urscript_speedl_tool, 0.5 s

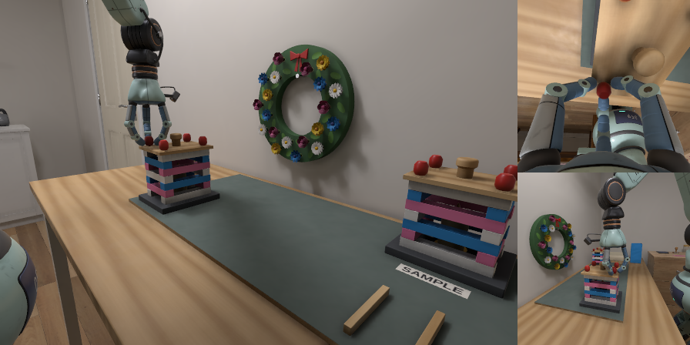R -281 109 732, 0 100 -8, 42 -7 -91, 25, tips 0 -20 146, 18 11 146, -18 10 146. Base. Camera 283, 0 25 97, 100 -1 0

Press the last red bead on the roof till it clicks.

speedl(in_tool([-0.002, 0.004, -0.048, 0.07, 0.04, 0.00]), a=5)
rq_move(222)
set_thumb([0.000, 0.009, 0.000])
set_index([-0.007, -0.004, 0.000])
set_middle([0.007, -0.005, 0.000])
set_base([0.000, 0.000, 0.000])
